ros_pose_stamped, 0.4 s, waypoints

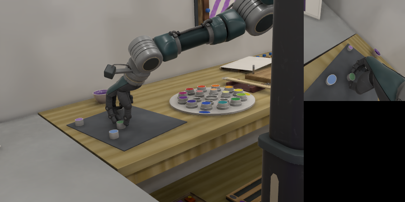R 397 169 29, 0 1 -100, 94 34 1, 26, tips 15 27 124, 24 67 125, 6 67 125, -10 40 66, -22 39 60. Base. Camera -471 439 372, 87 -37 -31, -41 -91 -7
pose: {position: {x: 0.3969, y: 0.1685, z: 0.0286}, orientation: {x: -0.573, y: -0.820, z: -0.005, w: 0.001}}
gripper: {position: 0.0257}
thumb: {thumb_x: 0.0148, thumb_y: 0.0266, thumb_z: 0.1241}
index: {index_x: 0.0239, index_y: 0.0671, index_z: 0.1251}
middle: {middle_x: 0.0062, middle_y: 0.0674, middle_z: 0.1251}
ring: {ring_x: -0.0096, ring_y: 0.0405, ring_z: 0.0663}
little: {little_x: -0.0217, little_y: 0.0394, little_z: 0.0598}
base: {forward: 0.0000, left: 0.0000, turn_left: 0.000}

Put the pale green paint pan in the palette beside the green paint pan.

pose: {position: {x: 0.3966, y: 0.1690, z: 0.0258}, orientation: {x: -0.573, y: -0.820, z: -0.005, w: 0.001}}
gripper: {position: 0.0049}
thumb: {thumb_x: 0.0149, thumb_y: 0.0309, thumb_z: 0.1242}
index: {index_x: 0.0240, index_y: 0.0637, index_z: 0.1253}
middle: {middle_x: 0.0062, middle_y: 0.0633, middle_z: 0.1253}
ring: {ring_x: -0.0096, ring_y: 0.0405, ring_z: 0.0664}
little: {little_x: -0.0216, little_y: 0.0394, little_z: 0.0599}
base: {forward: 0.0002, left: 0.0000, turn_left: 0.000}
